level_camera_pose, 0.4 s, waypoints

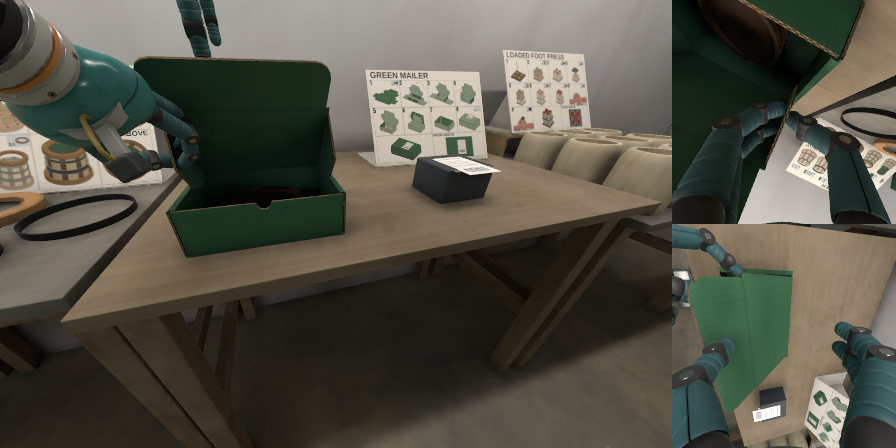R -169 -56 365, -6 97 23, -34 -24 91, 108, tips 0 -63 145, 12 62 147, -12 62 147. L -215 76 301, -8 61 79, -84 39 -38, 0, tips 0 10 144, 12 -5 144, -12 -10 145. Base. Head -15 31. Camera 994, 0 52 86, 100 0 0
R458486341494597523466476591108t500500500i500500500m500500500 L446519325492561579416539462000t500500500i500500500m500500500 B500500500 E500500

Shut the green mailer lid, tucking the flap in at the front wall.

R458488339494597523466476591115t500495500i500504500m500503500 L446519326492561579417540461000t500497499m500507498 E501500
